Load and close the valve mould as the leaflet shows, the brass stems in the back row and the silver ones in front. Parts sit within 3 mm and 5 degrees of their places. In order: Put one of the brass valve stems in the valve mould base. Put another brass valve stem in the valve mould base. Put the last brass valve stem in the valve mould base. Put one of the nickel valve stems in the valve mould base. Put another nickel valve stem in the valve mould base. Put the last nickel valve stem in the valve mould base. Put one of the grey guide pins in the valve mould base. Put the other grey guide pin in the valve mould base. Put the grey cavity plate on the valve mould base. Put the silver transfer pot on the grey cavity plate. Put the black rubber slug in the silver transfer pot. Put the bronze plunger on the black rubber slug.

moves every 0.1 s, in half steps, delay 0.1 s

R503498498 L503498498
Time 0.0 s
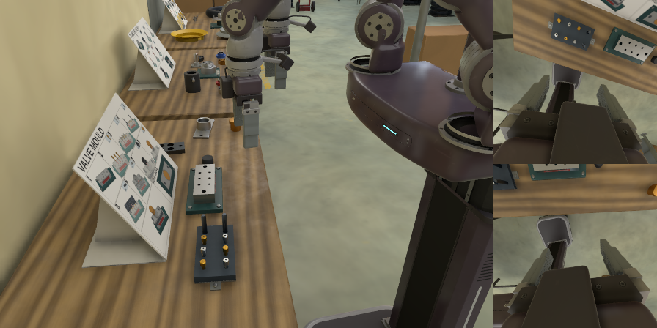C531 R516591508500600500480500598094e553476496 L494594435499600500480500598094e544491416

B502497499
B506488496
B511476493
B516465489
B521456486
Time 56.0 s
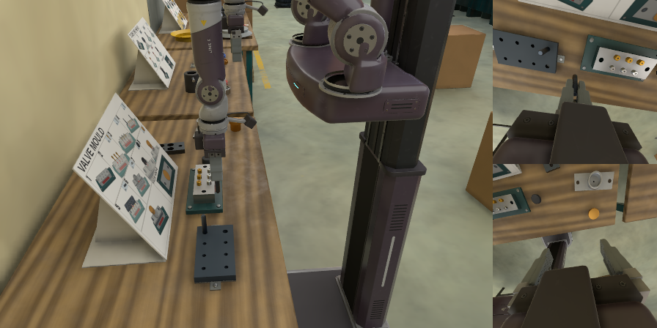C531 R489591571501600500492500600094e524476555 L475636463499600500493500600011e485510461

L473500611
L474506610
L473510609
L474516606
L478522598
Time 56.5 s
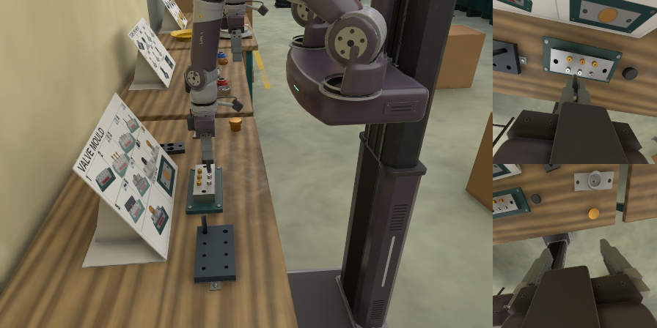C531 R489591571501600500492500600094e524476555 L467637491499600499493501600011e489514481

L484528572
L491528543
L496518519
hold
L502500499
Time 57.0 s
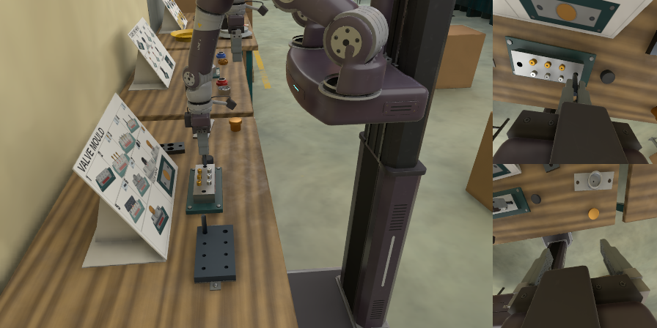C531 R489591571500600500492500600094e524476555 L463644508499600500493500600011e489524491

hold
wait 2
L502498499
hold
L500500500
L502504499
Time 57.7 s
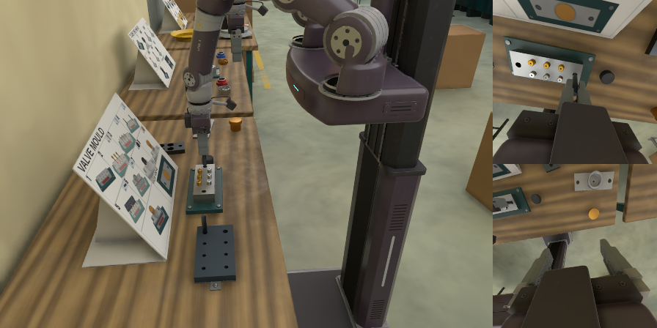C531 R489591571501600500492500600094e524476555 L463644508499600500493500600011e489524491

L502508499
L502510499
L502510499
L503510498
L502510499
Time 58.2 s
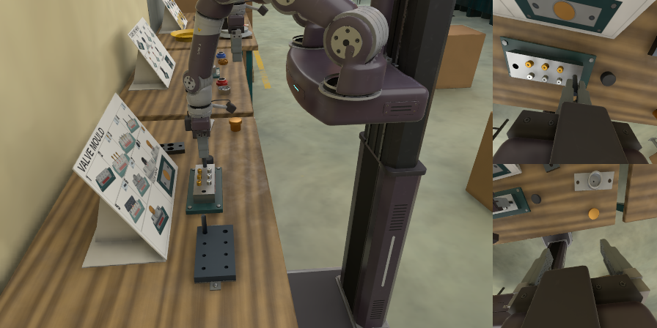C531 R489591571500600500492500600094e524476555 L463647508499600500493500600011e489526492

L502510499
L502510499
L504510499
L504510499
L502510499
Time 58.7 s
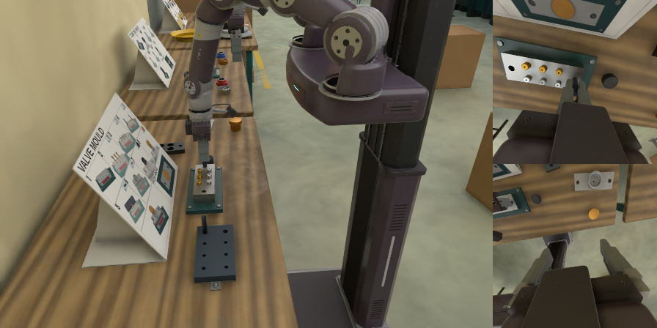C531 R489591571501600500492500600094e524476555 L463650508499600500493500600011e488529492

L502510499
L502508499
hold
hold
L502498499501502502515
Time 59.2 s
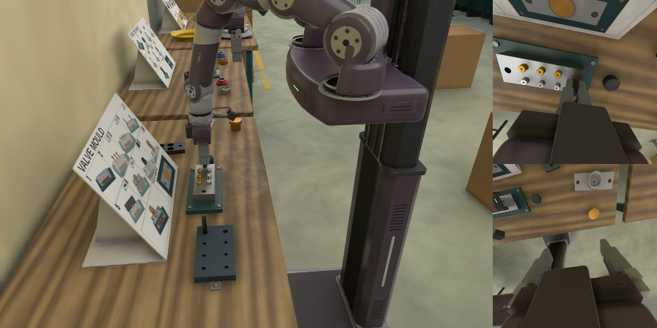C531 R489591571501600500492500600094e524476555 L463652508499600500493500600011e488531492

hold
L503498498500500500500
L503484498
L502464499
L501442494
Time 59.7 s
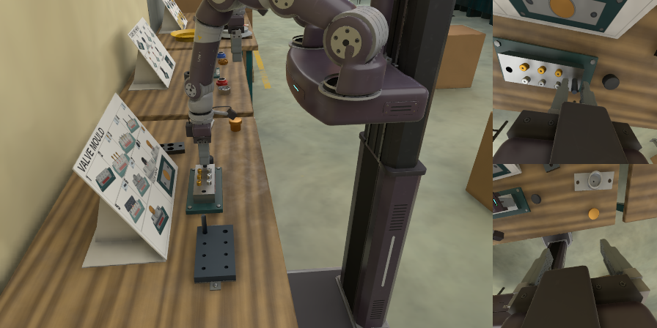C531 R489591571501600500492500600094e524476555 L463650508499600500494500600026e488530492

L504426485
L507434464
L507458439
L507482415
L508494399
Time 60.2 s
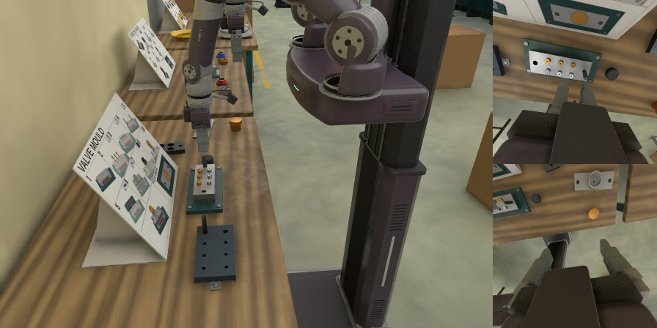C531 R489591571501600500492500600094e524476555 L464636499498600501494499600026e490516486

L510500391
L509502389
L509504389
L511506390
L511508390
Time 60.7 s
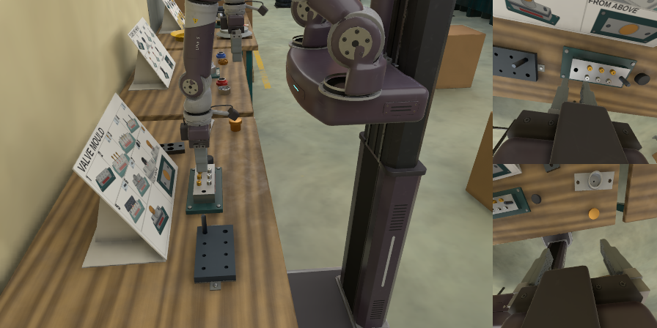C531 R489591571500600500492500600094e524476555 L465637471499600501494499600026e486512468

L509510389
L508516392
L509524397
L508530417
L506534445
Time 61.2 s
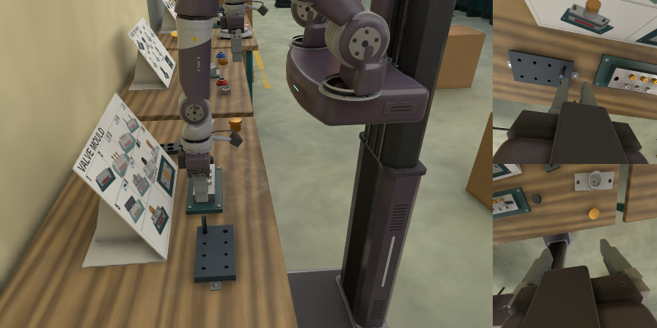C531 R489591571500600500492500600094e524476555 L468641444499600500494500600026e483515447

L502526472
L504512488
hold
hold
L503502501
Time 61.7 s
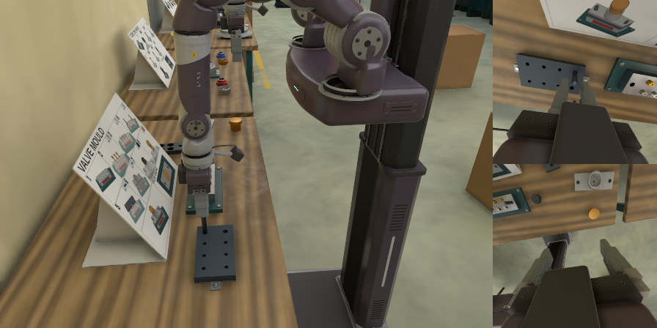C531 R489591571500600500492500600094e524476555 L468646438499600500494500600026e482520441

L503520501
L502538499
L502542499
L502534499500500500500
L503520501
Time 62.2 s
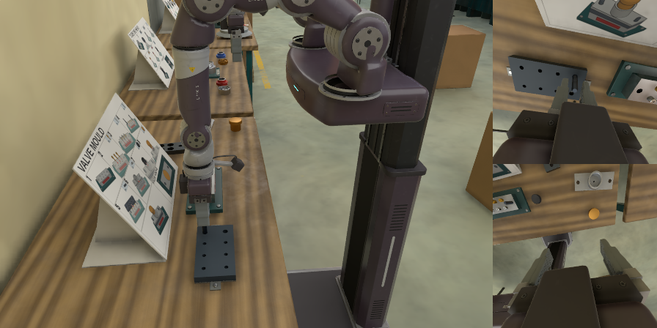C531 R489591571501600500492500600094e524476555 L468653438499600500494500600026e480526440

hold
hold
hold
L500498500500500500474
hold
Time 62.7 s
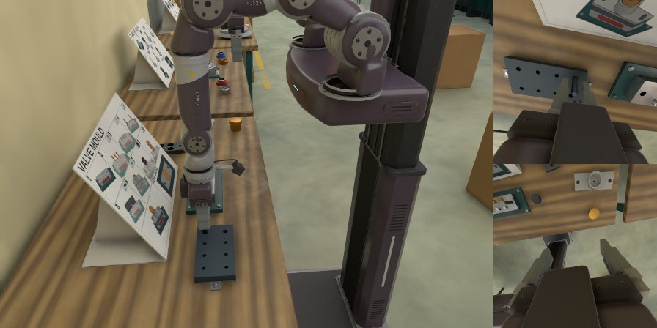C531 R489591571500600500492500600094e524476555 L468655438499600500494500600025e479529440

hold
hold
L502494499
L503474501
L503454501
L501444509
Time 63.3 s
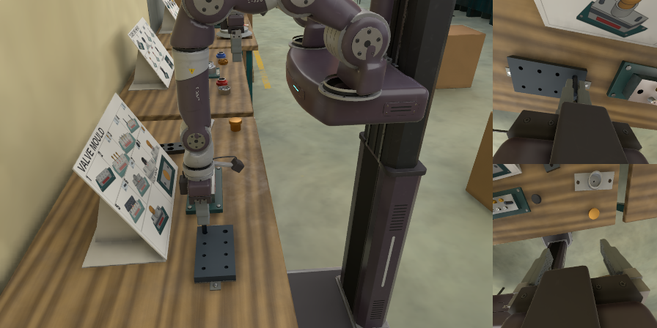C531 R489591571501600500492500600094e524476555 L468652438499600500494500600011e480527440

L500446522
L498462553
L494482582
L493494602
L493498609
